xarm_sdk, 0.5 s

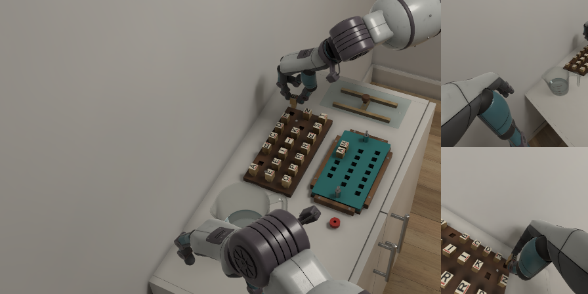R 822 -20 91, 7 3 -100, 98 20 8, 3, tips 21 40 153, 24 74 155, 9 53 89. L 537 570 308, 0 1 -100, -100 0 0, 119, tips 22 14 152, 30 -130 154, 6 -130 154. Camera 138 923 1242, 48 -45 -75, -76 -64 -9
right.set_servo_cartesian([821.5, -19.6, 91.1, 175.6, -0.6, 101.5])
right.set_gripper_position(21)
right.move_thumb(21.1, 40.1, 152.8)
right.move_index(23.9, 73.7, 154.6)
right.move_middle(9.0, 53.2, 89.5)
left.set_servo_cartesian([537.4, 570.1, 307.5, -180.0, 0.4, -90.1])
left.set_gripper_position(850)
left.move_thumb(21.5, 13.7, 151.9)
left.move_index(29.9, -129.7, 153.6)
left.move_middle(5.8, -130.2, 154.5)

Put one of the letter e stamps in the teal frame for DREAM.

right.set_servo_cartesian([705.6, 25.1, 100.3, 176.0, -0.5, 100.6])
right.set_gripper_position(0)
right.move_thumb(22.1, 48.3, 151.0)
right.move_index(25.0, 66.1, 152.6)
right.move_middle(8.8, 53.6, 82.1)
left.set_servo_cartesian([537.1, 570.1, 307.6, -180.0, 0.5, -90.1])
